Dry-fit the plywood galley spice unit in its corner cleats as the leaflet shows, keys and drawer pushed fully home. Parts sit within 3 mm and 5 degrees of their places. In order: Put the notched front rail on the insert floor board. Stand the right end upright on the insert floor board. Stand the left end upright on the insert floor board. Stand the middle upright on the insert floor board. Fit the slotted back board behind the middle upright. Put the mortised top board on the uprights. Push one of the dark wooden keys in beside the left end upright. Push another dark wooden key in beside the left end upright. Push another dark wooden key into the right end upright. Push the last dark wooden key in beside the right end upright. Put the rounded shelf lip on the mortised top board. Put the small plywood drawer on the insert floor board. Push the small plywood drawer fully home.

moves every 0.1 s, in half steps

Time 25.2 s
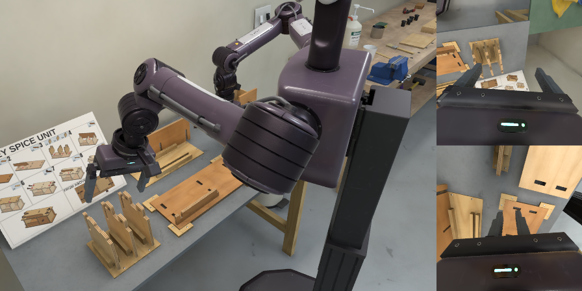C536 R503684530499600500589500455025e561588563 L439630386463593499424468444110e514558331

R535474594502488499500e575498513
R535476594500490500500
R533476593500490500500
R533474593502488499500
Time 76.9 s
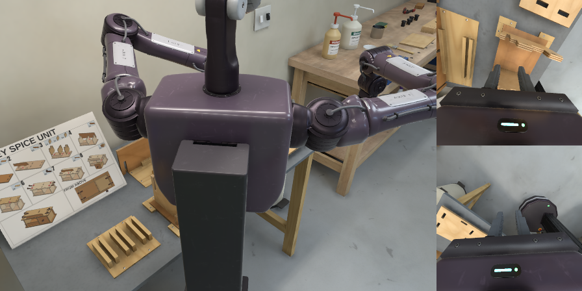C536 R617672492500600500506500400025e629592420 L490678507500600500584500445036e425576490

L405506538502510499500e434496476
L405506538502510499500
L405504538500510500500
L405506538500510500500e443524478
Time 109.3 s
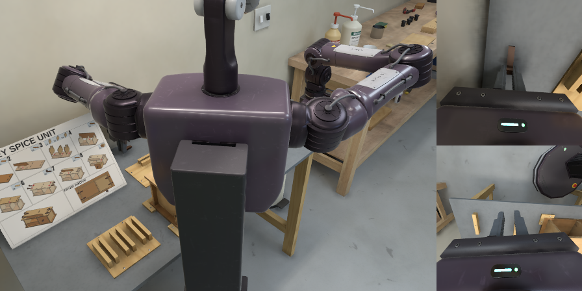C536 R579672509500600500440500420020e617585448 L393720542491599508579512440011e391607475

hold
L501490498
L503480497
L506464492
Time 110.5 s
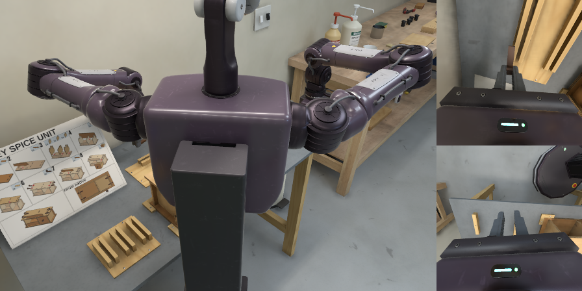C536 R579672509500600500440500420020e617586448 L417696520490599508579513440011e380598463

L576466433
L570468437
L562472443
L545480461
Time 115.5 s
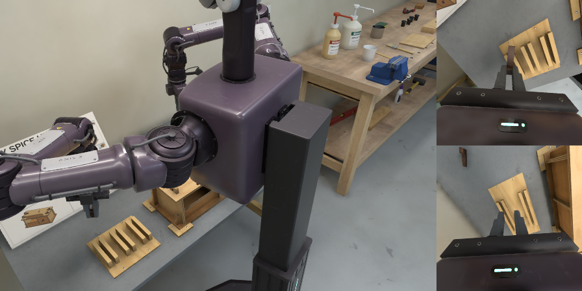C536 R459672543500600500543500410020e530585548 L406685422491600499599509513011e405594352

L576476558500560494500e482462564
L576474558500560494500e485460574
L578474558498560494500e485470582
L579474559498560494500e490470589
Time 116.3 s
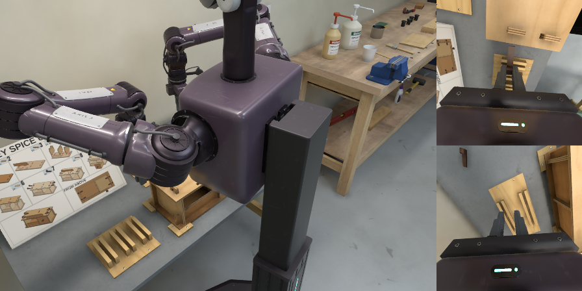C536 R459672543500600500543500410020e530585548 L438677447499600500573501432011e402578388

L521528514499516498500
L507530502
L501522498502502499500
hold
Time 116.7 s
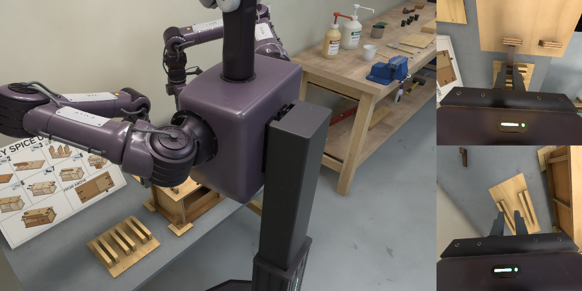C536 R459672543500600500543500410020e530585548 L439683448500600500570500428011e402581393

L501502496
hold
hold
hold
hold
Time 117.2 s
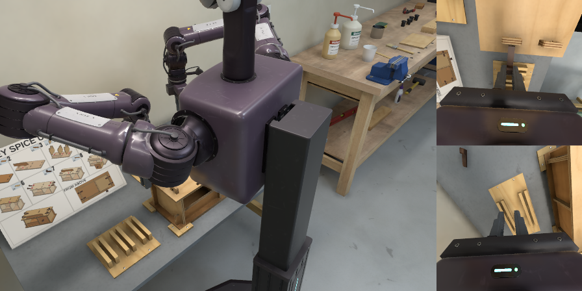C536 R459672543500600500543500410020e530585548 L439683448500600500570500428011e402581393

L499500496
L497500497
hold
hold
hold
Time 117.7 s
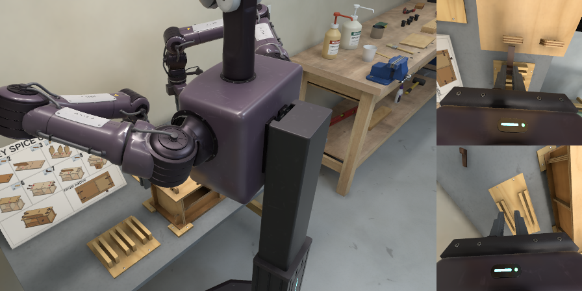C536 R459672543500600500543500410020e530585548 L439683448500600500570500428011e402581393

L501502498
L501506498
L502508499
L502508499
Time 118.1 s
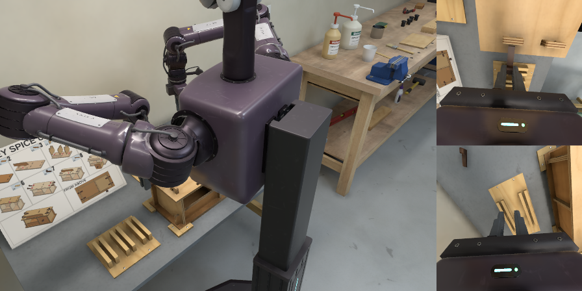C536 R459672543500600500543500410020e530585548 L439684448500600500570500428011e402582393

L504506501
L507502504
hold
L504498499
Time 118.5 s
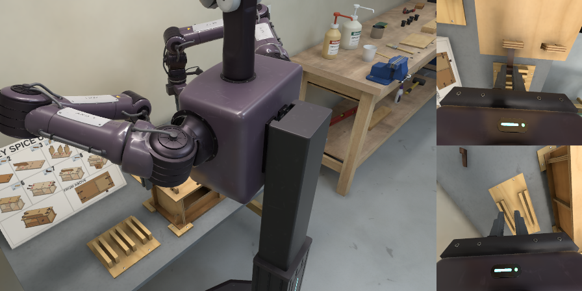C536 R459672543500600500543500410020e530585548 L440685449500600500570500428011e402583395

L503498497
hold
L503498495
hold
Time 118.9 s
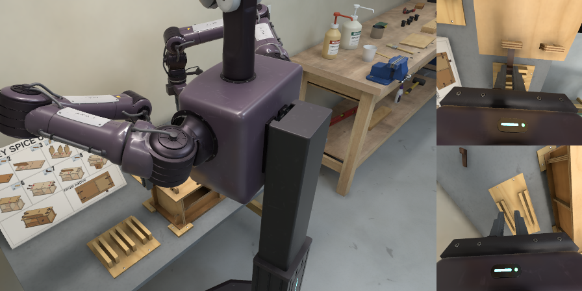C536 R459672543500600500543500410020e530585548 L440685449500600500570500428011e402583395

L501500498
L500500500
L499500502
hold
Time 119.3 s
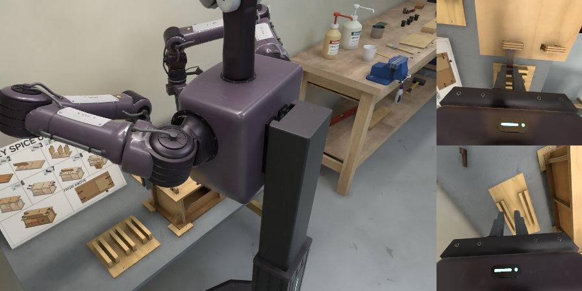C536 R459672543500600500543500410020e530585548 L440685449500600500570500428011e402583395

L502498499
hold
L503498497
L505500496
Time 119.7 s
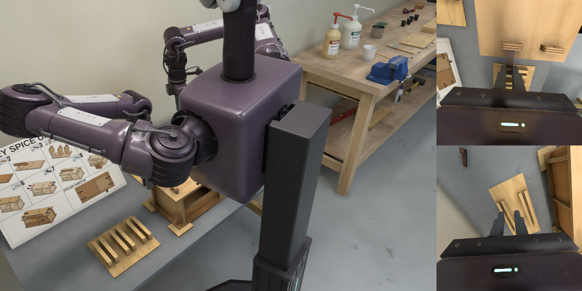C536 R459672543500600500543500410020e530585548 L440685449500600500570500428011e402583396

L506500500
L507500504
L508498506
L510498505
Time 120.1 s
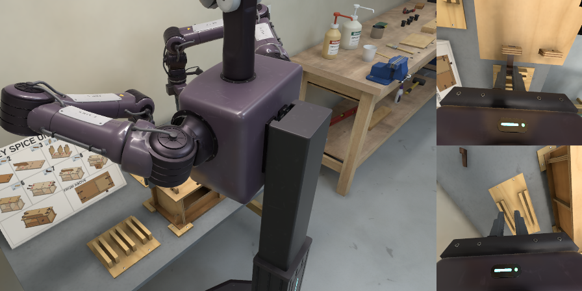C536 R459672543500600500543500410020e530585548 L441685450500600500570500428011e402583398

L510500505
L508500506
L507498504
L509498503
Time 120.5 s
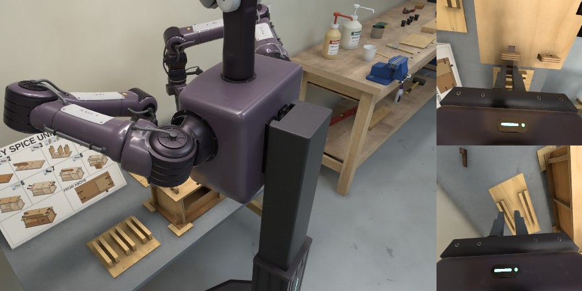C536 R459672543500600500543500410020e530585548 L443685452500600500570500428011e403583400

L510500505
L508500506
L507498504
L507498504
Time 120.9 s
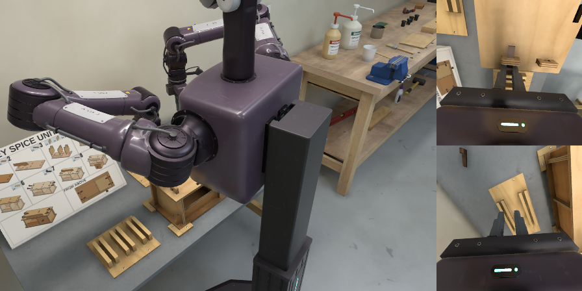C536 R459672543500600500543500410020e530585548 L445685454500600500570500428011e404583403

L508500506
L507500502
hold
L501498498
hold
L501498498500500500515
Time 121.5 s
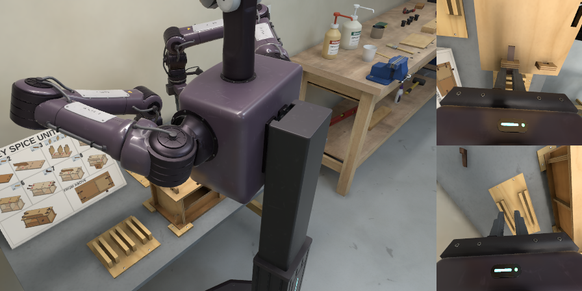C536 R459672543500600500543500410020e530585548 L446685455500600500570500428011e404584404

hold
hold
hold
hold
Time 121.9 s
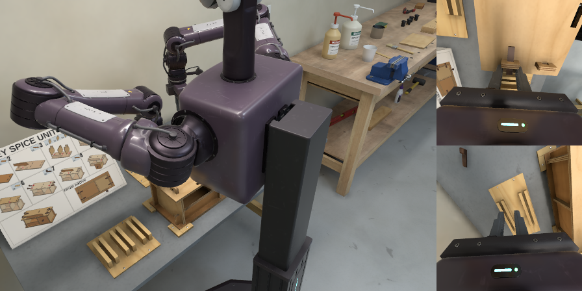C536 R459672543500600500543500410020e530585548 L446685455500600499570500428026e404584405

hold
R504506507500502500516e498494499 L499486498
R511516522500506500500e499492498 L501472498
R522530544500510500500e509502501 L501462498
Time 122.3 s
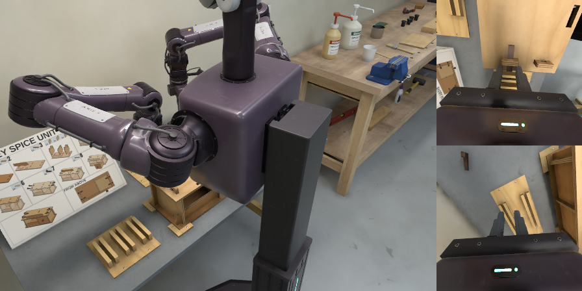C536 R460675547500600499540499408027e531584548 L446681455500600500570500428026e404582404

R529542560500514500500 L496458493500496500500
R532552570500516500500 L473470479500480500500
R534554575502516499500 L443486465500464500500e488494435
R533554574502516499500 L423492453500452500500e487500416
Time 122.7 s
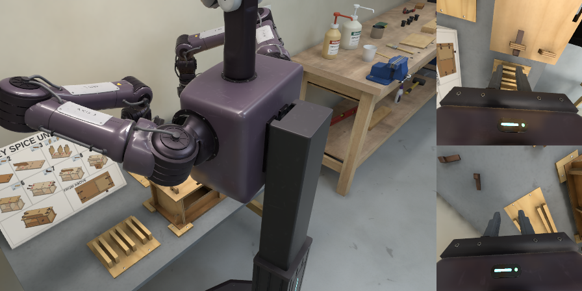C536 R467687564501600499529499404036e534589549 L438675450500600499582500443026e403578394

R533554574502516501500 L412494445500444500500e488510405
R533552574502516501500 L410496444500442500500e498500411
R535552573500516500500e489538504 L410494446500442500500e509488420
R532548570500516500500 L409492448500440500500e511498426
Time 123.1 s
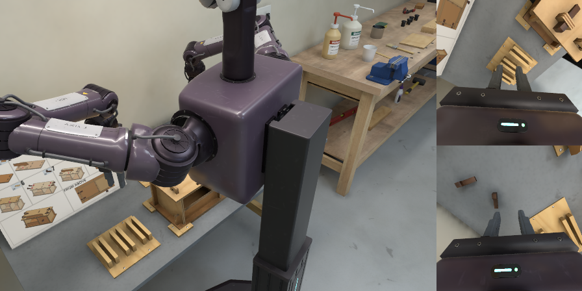C536 R475700581501600499517499401036e534596550 L417674438500600500599500486026e403578373

R529544560502514499500 L409494448500440500500
R517528541502510501500 L408494447500442500500
R511516522 L410496444499442502500
R507504508502502499500 L410494444499442502500
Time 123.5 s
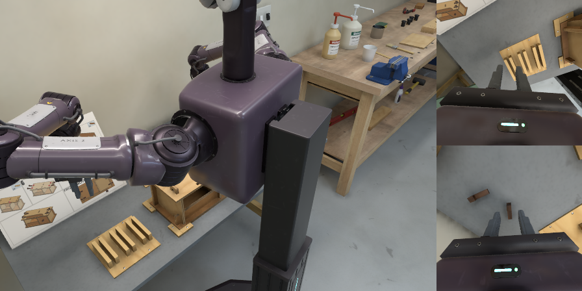C536 R478706589500600500511500401036e532600550 L397673427500600500595500531026e405582358

L410494446500442500500
L416494451500446500500e506508479
L428496455499454502500e505500488
L449496470499466502500
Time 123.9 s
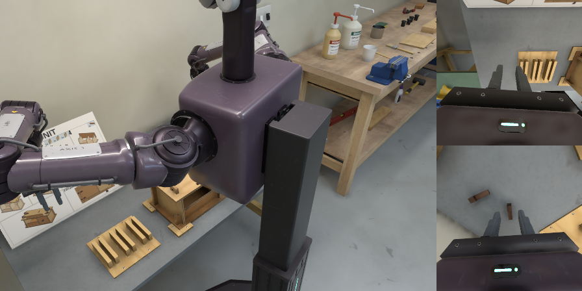C536 R478706589501600500510500401036e531601550 L379672416501600500576500565026e407584351

L469496482501478502500
L487498491
hold
hold
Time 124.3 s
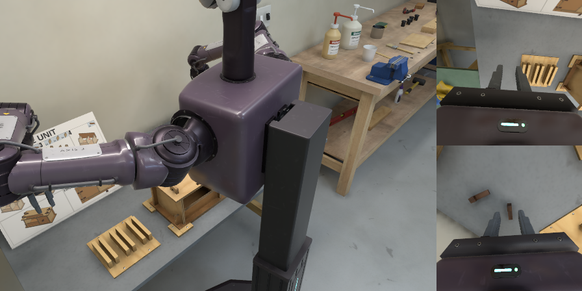C536 R478706589501600500510500401036e531600550 L376672415500600500571500570026e408584350

hold
L501498498500500500500
hold
R499498498
hold
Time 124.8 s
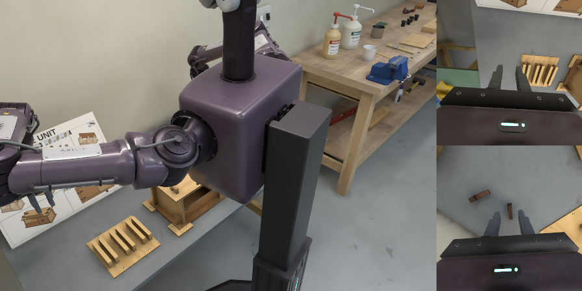C536 R478706589501600500510500401036e531601550 L376672415500600500571500570026e408584350

hold
hold
R501506498
R501518498
R501534498
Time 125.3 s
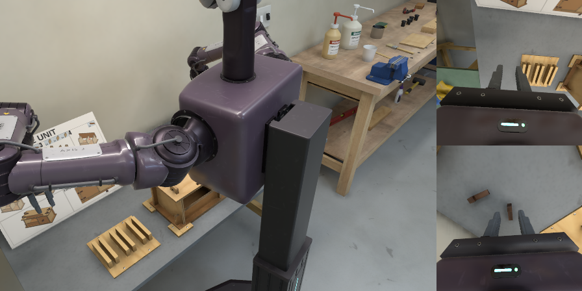C536 R478708589501600500510500401036e530602550 L376672415500600500571500570026e408584350

R503548497
R501548498501500502500
R501542498501500502464
R503528497
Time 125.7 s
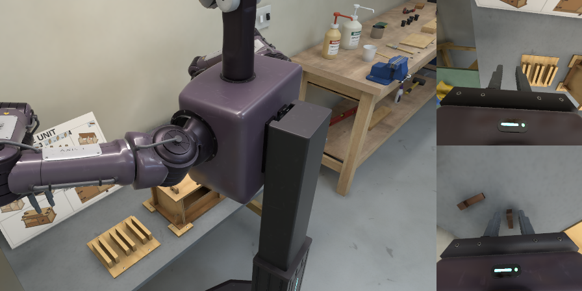C536 R478718589500600500510500401036e527607549 L376672415500600500571500570026e408584350

R501514498
R501504498
hold
hold
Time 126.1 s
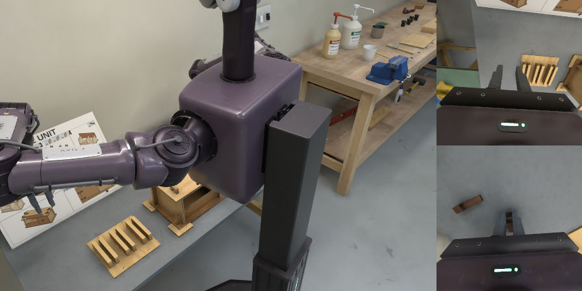C536 R478721589500600500510500401011e527609549 L376672415500600500571500570026e408584350

hold
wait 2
R501490498
R501480496500498500500
R499468484500490500500
